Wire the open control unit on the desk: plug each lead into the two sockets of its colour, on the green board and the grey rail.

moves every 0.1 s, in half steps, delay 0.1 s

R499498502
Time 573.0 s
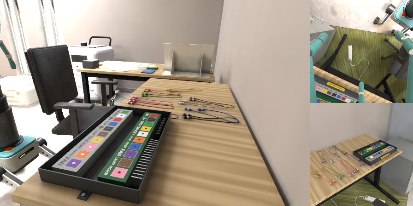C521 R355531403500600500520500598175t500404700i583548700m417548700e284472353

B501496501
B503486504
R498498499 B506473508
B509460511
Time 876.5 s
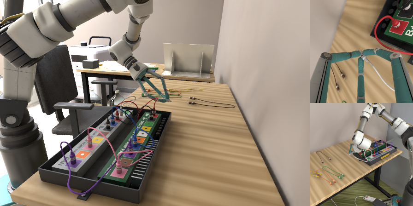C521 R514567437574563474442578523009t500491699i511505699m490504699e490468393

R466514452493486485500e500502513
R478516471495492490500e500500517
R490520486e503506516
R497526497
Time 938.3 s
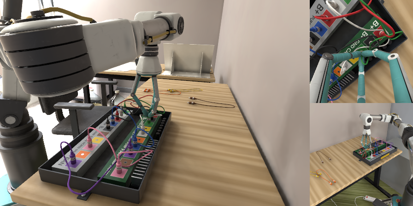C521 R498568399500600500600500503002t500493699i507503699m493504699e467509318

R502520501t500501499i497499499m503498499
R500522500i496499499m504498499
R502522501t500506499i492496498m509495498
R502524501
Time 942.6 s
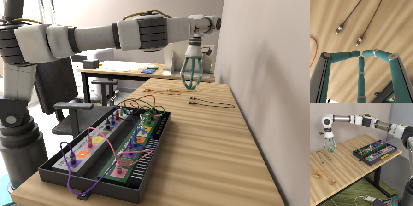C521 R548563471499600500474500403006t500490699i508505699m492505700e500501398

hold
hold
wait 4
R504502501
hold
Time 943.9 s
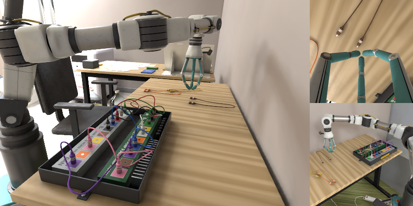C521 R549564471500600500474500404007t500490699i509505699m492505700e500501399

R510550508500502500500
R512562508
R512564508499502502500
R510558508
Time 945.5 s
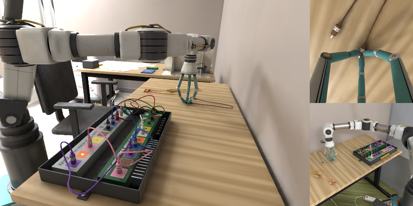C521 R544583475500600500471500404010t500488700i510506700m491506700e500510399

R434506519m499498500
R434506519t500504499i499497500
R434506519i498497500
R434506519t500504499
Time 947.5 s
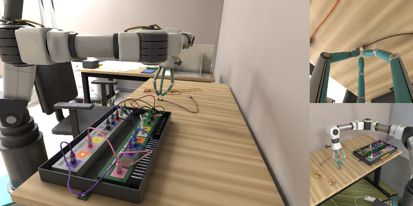C521 R511576482481598505509507401010t500488699i510506699m490506700e500512395

R534498488534426529500t500498500i502501500m498501500
R534500488541428529500i502501500
R534500488543428528500t500498500i502501500m498501500
R534500488548432525500
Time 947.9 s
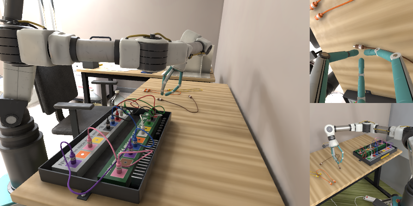C521 R516574480459591511548532418016t500485700i512507700m487507700e500517397

R531500490549434523500t500498500i502501500m498501500
R529500491550442522500
R526502492545450518500
R521504495535464514500
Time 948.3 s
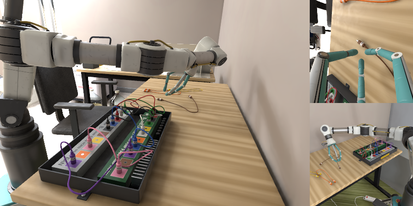C521 R520573478440578517567560457021t500483700i515508700m485508700e499522407

R513502498523476508500e494490536
R508502501511488504500e500488513
Re504490495
R506504502
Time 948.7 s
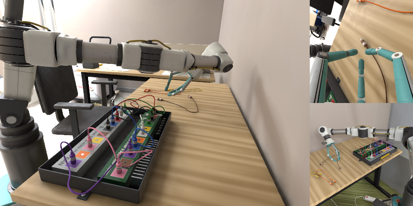C521 R522572477432571518568571481021t500483700i515509700m485508700e497521416

hold
hold
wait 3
R505504504
hold
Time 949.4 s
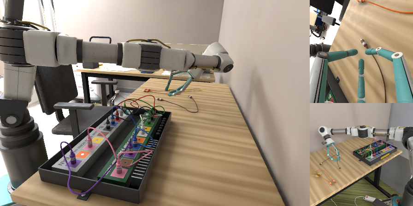C521 R522572477432571518568571481021t500483700i515509700m485508700e497521416

hold
R503504503
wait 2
R498508506500504500500
R490512509500508500500
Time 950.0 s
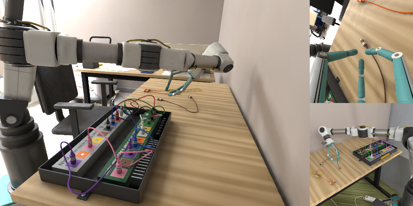C521 R522572477432571518568571481021t500483700i515509700m485508700e497521417

R478520516500516500500
R467526520501524498500
R460532524502528501500
R460536524502526501500
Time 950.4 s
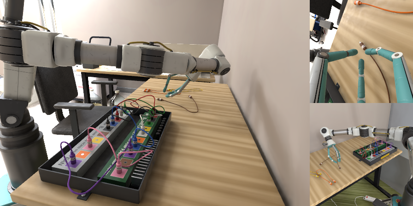C521 R519575479434571524567570475021t500483700i515509700m485508700e499523405

R467536520501520503500
R476534515502512501500
R486526510
R493520508500502500500
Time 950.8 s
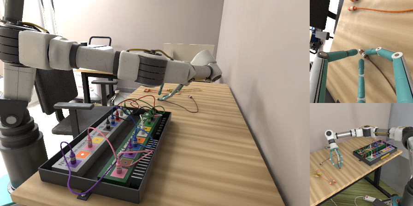C521 R513581483438571533563571467021t500483700i515509700m485508700e499528393

R498514506
R501514503t500503500i497498500m503498500
R501512503t500505500i495497500m505497500
R501512503t500505500
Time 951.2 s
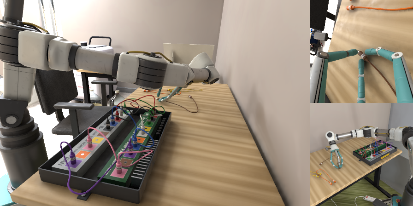C521 R512583484438571534562571467020t500484700i514508700m486508700e499530393

R501510503t500503499i496498499m505498499
Rt500504498i493498497m507498497
R501502503t500501500i497501500m503501500
R501494503t500502500i495500499m506500499
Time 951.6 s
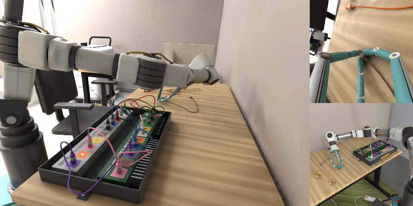C521 R512584484438571534562571467010t500489699i511504699m489504699e499530393

R501486503t500504499i492498498m509498498
R500480500
R499466491501498503500m508497497e503476478
R498452480
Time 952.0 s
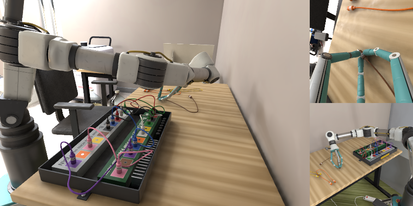C521 R512582484438571534562571466008t500492698i511505700m490504700e499529393

R496440458501494504500
R491440435502490507500
R489450409502486511500
R485466391504484514500m508498497
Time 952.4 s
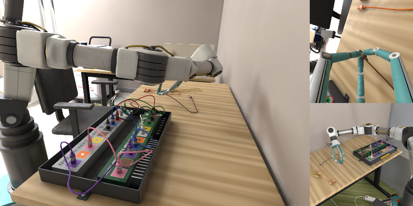C521 R510571477435569532562572469008t500492698i511505700m490504700e500524386

R485484380504482514500
R483496373505482515500
R483502373505482517500
R481508377505482517500
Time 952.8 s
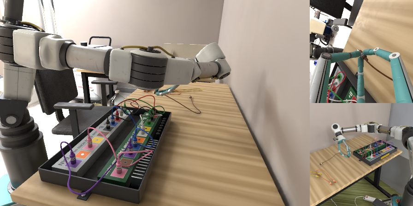C521 R507566455427563527559578478008t500492698i511505700m490504699e498524372

R484512393504484514500i491498497m508499497e478502431
R487514411504488512500
R490514437503492510500
R494516462502494507500
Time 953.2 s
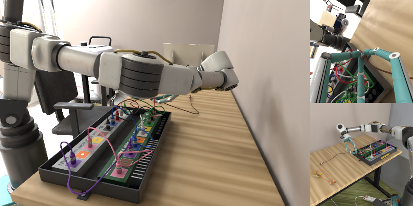C521 R503567434420555522553583485008t500492698i511505699m490504699e494526360

R500520483t500502499i492497497m508497497
R501524496
R502528501
R501528504
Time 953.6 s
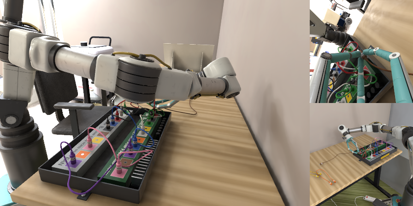C521 R502570428418553521551585488008t500492698i511504699m490504699e493527358

R501526503t500500501i494499498m506499498e498500493
R501522503t500497501i498501499m502502499
R501518503t500495501i500502500m499503500
R501514503t500495501i500502500
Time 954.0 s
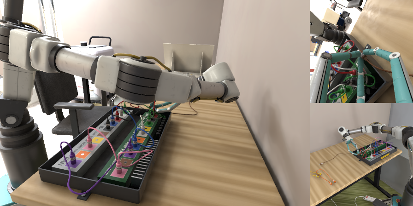C521 R502574428417553520551585488009t500491699i512504699m490503699e493528359

R501512503i499503500m499504501
Rm499505501
Ri499501500
Ri496497500m504501501
